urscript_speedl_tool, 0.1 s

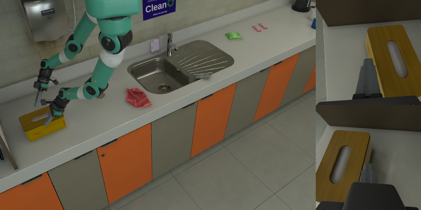R -705 1115 1233, -32 79 -52, -66 21 72, 0. L -605 1115 1082, -60 79 -9, -41 -21 89, 0. Base. Camera 2132, 0 67 74, 100 0 0

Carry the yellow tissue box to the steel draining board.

speedl(in_tool([-0.068, 0.023, 0.090, 0.00, 0.00, 0.00]), a=5) # right
rq_move(254) # right
speedl(in_tool([-0.066, -0.024, 0.091, 0.00, 0.00, 0.00]), a=5) # left
rq_move(255) # left
set_base([0.000, 0.000, 0.00])
